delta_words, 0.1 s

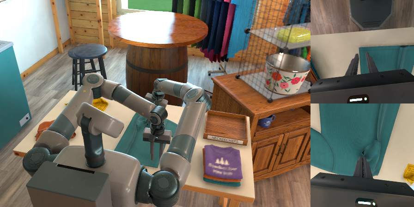R -13 1014 1358, -25 97 7, -94 -26 24, 3. L 30 1003 1032, 0 100 0, -99 0 16, 28. Base. Camera 1045, 1 55 83, 100 -2 0

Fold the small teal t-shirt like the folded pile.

R right 10 down 3 near 1 open 3 L right 0 B500500500
